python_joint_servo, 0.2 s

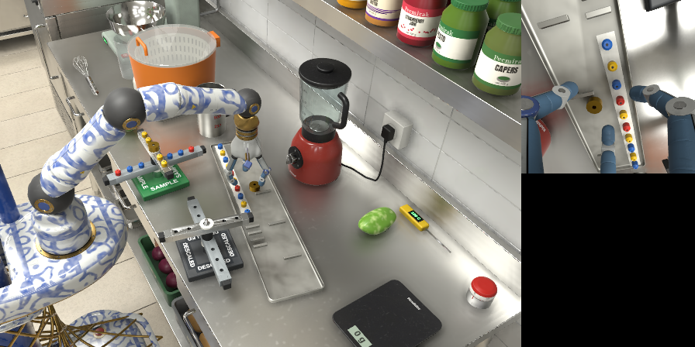R joints 33 36 34 81 -21 70 -120, 571 -96 100, -1 -1 -100, -56 83 0, 67, tips 0 -48 147, 32 19 147, -34 20 147. Torso joints 522. Base. Camera 27 -1113 1107, 38 65 -65, 87 -49 2
arm.servo_j([0.572, 0.633, 0.601, 1.415, -0.370, 1.218, -2.098])
arm.gripper.move(0.067)
arm.move_thumb(0.000, -0.048, 0.147)
arm.move_index(0.032, 0.019, 0.147)
arm.move_middle(-0.034, 0.020, 0.147)
torso.move(0.522)
base.move(0.000, 0.000, 0.000)

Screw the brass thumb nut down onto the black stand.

arm.servo_j([0.508, 0.743, 0.622, 1.333, -0.440, 1.205, -2.231])
arm.gripper.move(0.056)
arm.move_thumb(0.000, -0.036, 0.147)
arm.move_index(0.029, 0.017, 0.147)
arm.move_middle(-0.030, 0.017, 0.147)
